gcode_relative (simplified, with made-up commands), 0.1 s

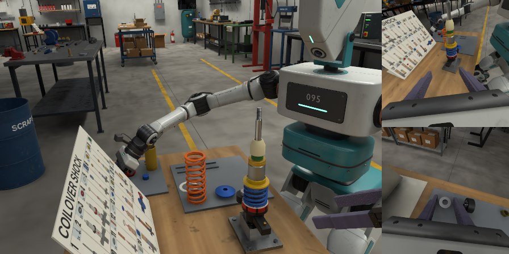R 705 -454 747, 69 -16 -71, -24 -97 -1, 49. L 450 256 947, 8 -82 -57, -99 -10 0, 88. Base. Camera 984 512 1357, -54 -76 -37, -81 59 -4

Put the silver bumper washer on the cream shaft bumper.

T1 G91 G1 X0.0 Y0.0 Z0.0 A0.0 B0.0 C0.0 S29.2
